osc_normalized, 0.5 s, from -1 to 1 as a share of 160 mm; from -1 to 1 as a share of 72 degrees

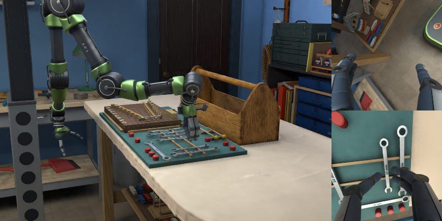R 531 -467 1029, 5 -15 -99, 0 -99 15, 21, tips 0 -20 146, 12 18 147, -12 19 147. L 161 451 745, 54 2 -84, -74 -47 -49, 126, tips 0 75 145, 12 -74 147, -12 -74 147. Base. Camera -150 -1919 1528, 35 91 -23, 93 -36 0

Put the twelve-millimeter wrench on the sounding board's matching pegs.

[-0.001, -0.025, -0.215, 0.030, 0.038, -0.007, 0.67, 0.000, 0.000, 0.000, 0.000, 0.000, 0.000, 0.000, 0.000, 0.000, 0.000, 0.000, 0.000, 0.000, 0.000, 0.000, -1.00, 0.000, 0.000, 0.000, 0.000, 0.000, 0.000, 0.000, 0.000, 0.000, 0.000, 0.000, 0.000]
